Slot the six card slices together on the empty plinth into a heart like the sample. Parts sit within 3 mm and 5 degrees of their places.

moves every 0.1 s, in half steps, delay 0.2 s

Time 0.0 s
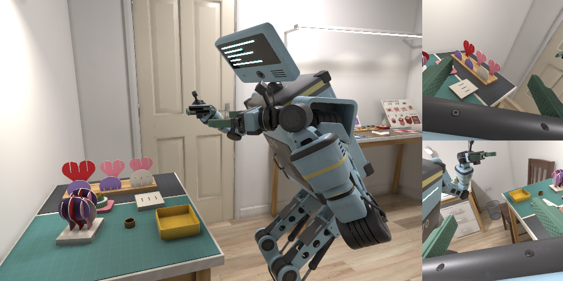C511 R491528570514508401401501486110e542566654 L509520440416506555554489584110e594581395

hold
B500501504
B501505514
B501510527
B502515541
B502518552
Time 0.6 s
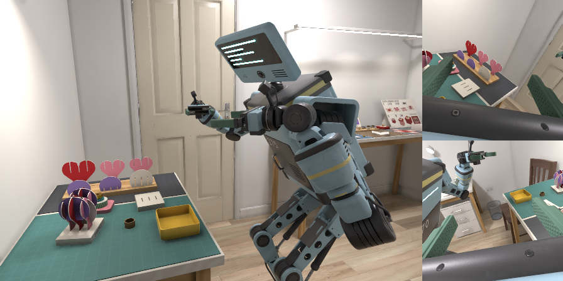C511 R490528566516507402401501484110e539566652 L511520437415506552551489585110e597581394

B502522562
B502524568
B502526573
B502527576
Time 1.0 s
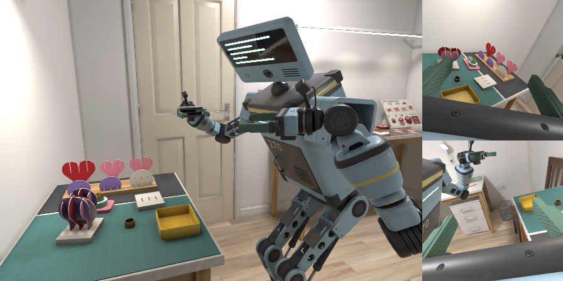C511 R486528539532507406405501468110e522566634 L528520415408506538537489592110e617581387

B502526575
B502525571
B502523564
B502520556
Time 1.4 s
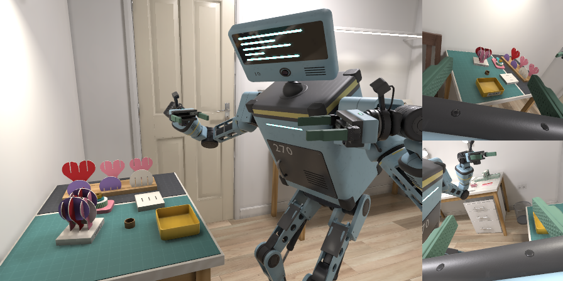C511 R488528501553508415415501447110e501566602 L556520389401506516515489598110e649581383

B502515545
B501511534
B501507520
hold
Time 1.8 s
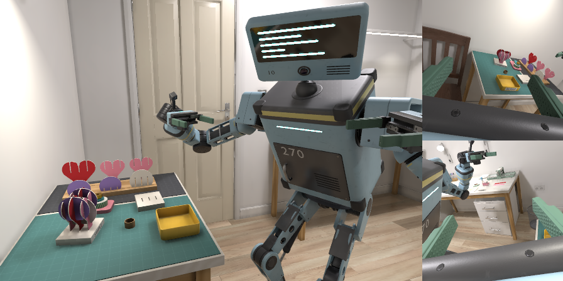C511 R494528475565508425425501434110e491566575 L579520376400506500500489599110e674581384

hold
hold
hold
hold
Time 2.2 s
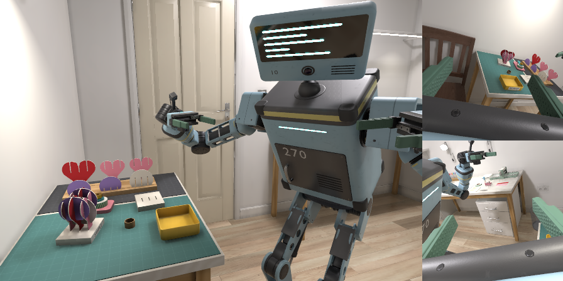C511 R495528472567508426426501433110e489566569 L582520374400506498497489599110e679581385

hold
hold
R493504505504506499460
R486508508508514497460
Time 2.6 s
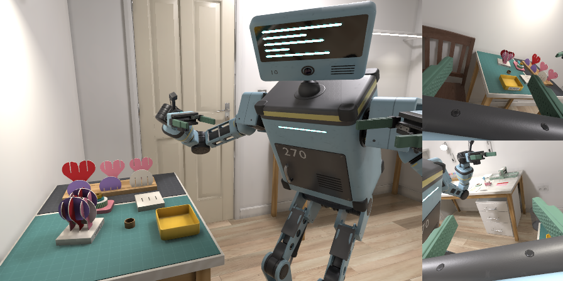C511 R495528472567508426426501433110e489566569 L582520374400506498497489599110e678581385

R478510513510520498460
R473514517515524497460
R469516519517528496460
R468518520517530496460
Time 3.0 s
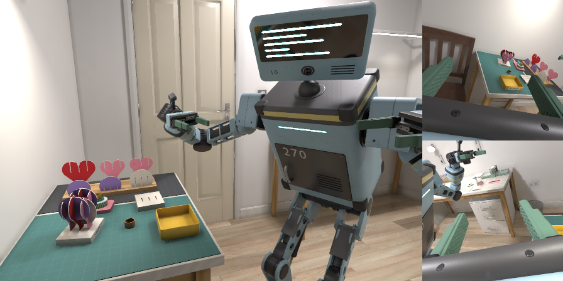C511 R491530474558512420419507442069e491564574 L582520374400506498497489599110e679581385

R466520521518530497471
R464520522519532496500
R464518522518532495500
R466518521518530495500
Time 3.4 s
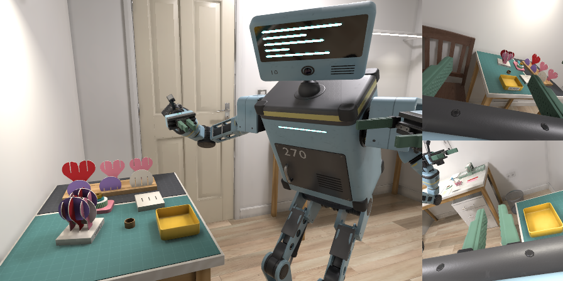C511 R484534478540521411408516463018e497561583 L582520374400506498497489599110e679581385

R464520522518530497500
R466520524518530497500
R466520524518532495500
R466518524518532495500
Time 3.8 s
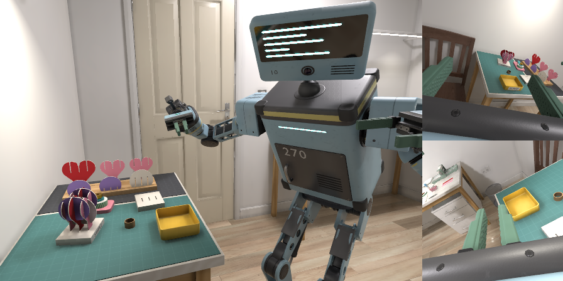C511 R477538483519533407403522488018e502561588 L582520374400506498497489599110e679581385

R467518526519530496500
R467520526519530496500
R467520526519530496500
R467520526518530495500
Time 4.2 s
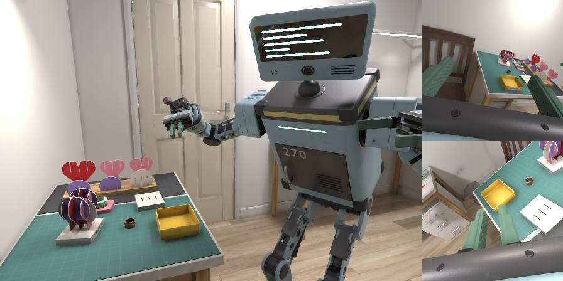C511 R469542489499545411404525514018e505560591 L582520374400506498497489599110e679581385

R466520528517530496500
R466520528518532497500
R468520527519532496500
R468518527519530496500
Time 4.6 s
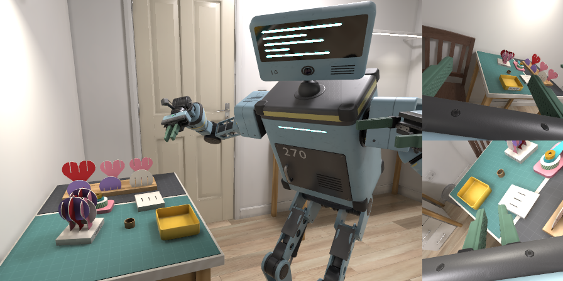C511 R462546495481556420411525538018e507558593 L582520374400506498497489599110e679581385

R467518530518530495500
R467518530518532495500
R469518529519532496500
R469520529519530496500
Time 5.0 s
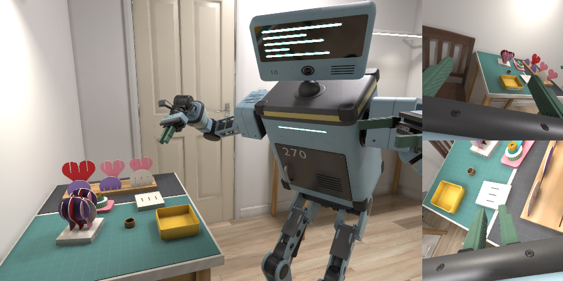C511 R455550501466567434424521561018e506555594 L582520374400506498497489599110e679581385

R470518531518530497500
R468518532518530495500
R468520532518530495500
R468524535519532496500
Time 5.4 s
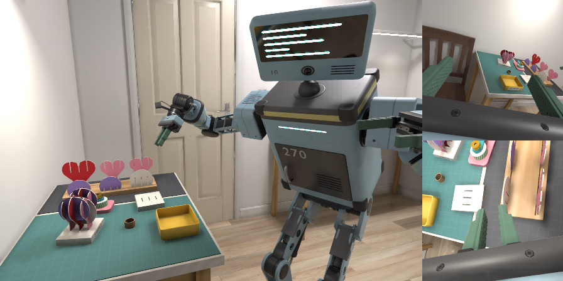C511 R448554507455576453441513579018e503550594 L582520374400506498497489599110e679581385

R466530538519530496500
R461536539517528496500
R467536533510520498500
R476532524506510498500
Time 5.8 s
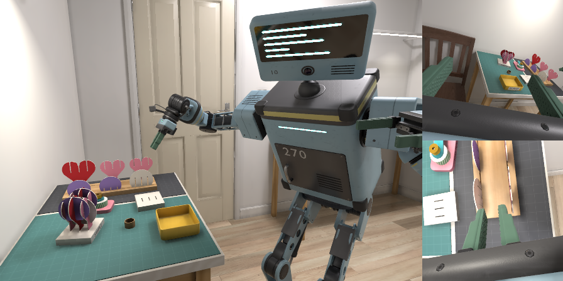C511 R441560515450583475460503592018e500544593 L582520374400506498497489599110e679581385

R488520514503504500500
hold
hold
hold
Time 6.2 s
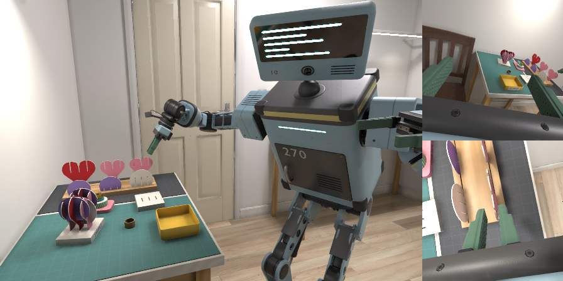C511 R436566520449584483468500595018e500544593 L582520374400506498497489599110e679581385

hold
R497516500502500499500
R494534502
R493542500
R493538500
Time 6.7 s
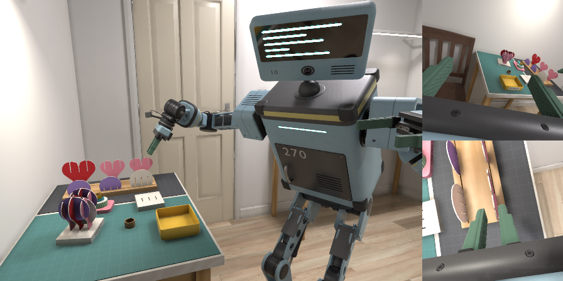C511 R436567519449584483467500595018e500544593 L582520374400506498497489599110e679581385

R497524500e502494503
R500508500500498500500e501494502
hold
hold
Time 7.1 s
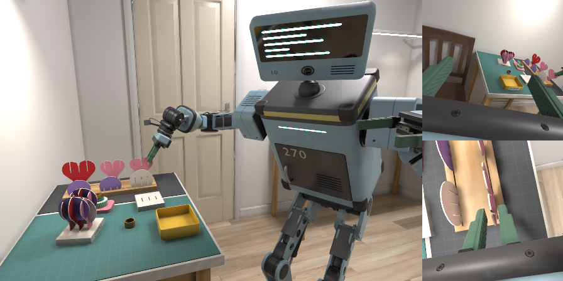C511 R435574520449585483468499595018e501544594 L582520374400506498497489599110e679581385

R498500501500500500482
hold
R500500500
hold
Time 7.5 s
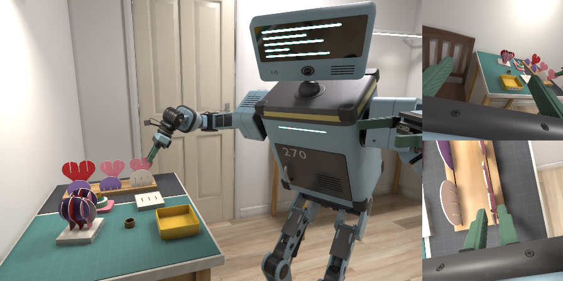C511 R435574519449585483467499594010e501544594 L582520374400506498497489599110e679581385

R500498500
R500482500
R500462497
R500436490500494500500
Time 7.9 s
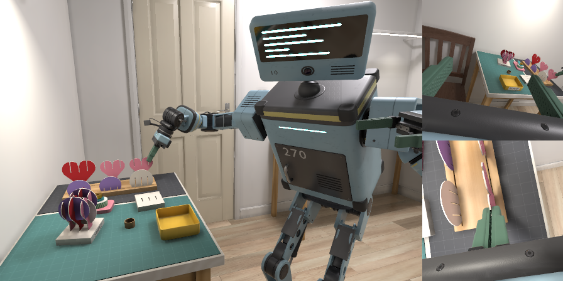C511 R435574520450585483467499594001e501544594 L582520374400506498497489599110e679581385

R500420483500484500500
R499424471500474500500
R501442463500466500500
R503460459500462500500
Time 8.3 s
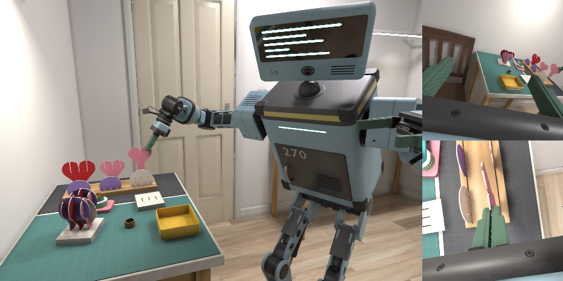C511 R435560517451584479459499591001e498540592 L582520374400506498497489599110e679581385

R503472459500462500500
R502480457499462498500
R501486460499464498500
R501490460500464500500
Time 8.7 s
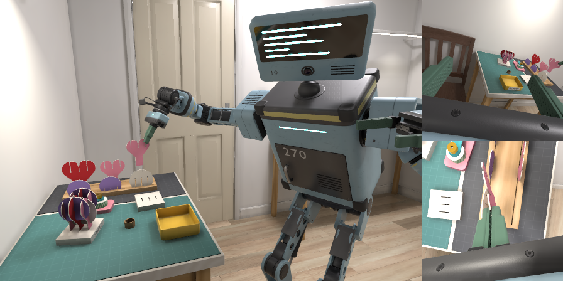C511 R435551508459585466436499577001e495534589 L582520374400506498497489599110e679581385

R504494461498462501500
R504496461498462501500
R504498461500462500500
R504498461500462500500
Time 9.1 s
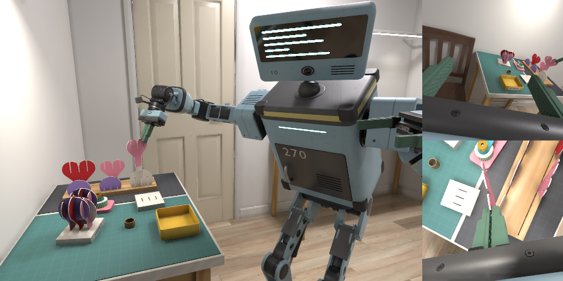C511 R436549499470584456417500556001e492528586 L582520374400506498497489599110e679581385

R503498462500464500500
R504500463500464500500
R505500462498462501500
R505502462498462501500
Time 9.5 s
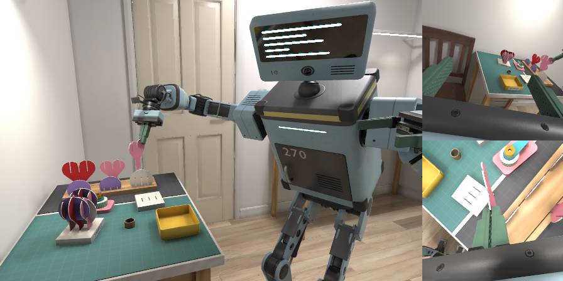C511 R437549491484585450405500531001e488521582 L582520374400506498497489599110e679581385

R504506463500462500500
R504510463500462500500
R504514463500462500500e479490459
R505522465500464500500e477496457
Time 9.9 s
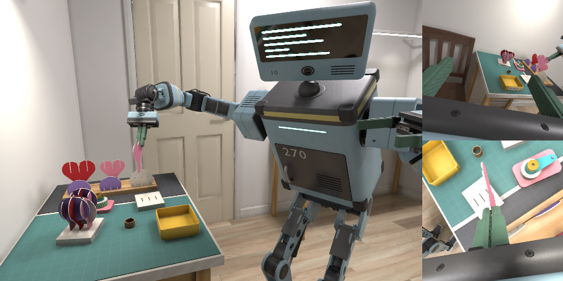C511 R438550483499585447400500502001e485514575 L582520374400506498497489599110e679581385

R505536465500464500500e479496456
R504554468498466501500e479500456
R505570472497470500500
R501568484500480500500
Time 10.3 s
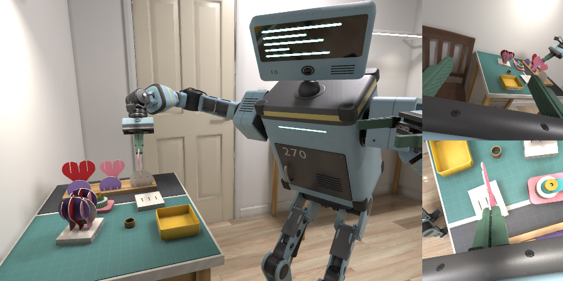C511 R439556475513584448403500475001e480512565 L582520374400506498497489599110e679581385

R500552493
R502526499
R501508502500500500500
hold
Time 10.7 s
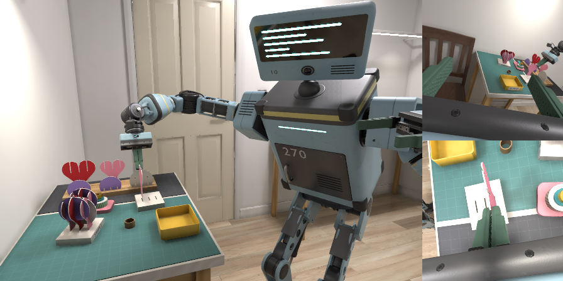C511 R439569471520584450407500463001e477514559 L582520374400506498497489599110e678581385

R500500500
hold
R499504498
R498508497
R499510498
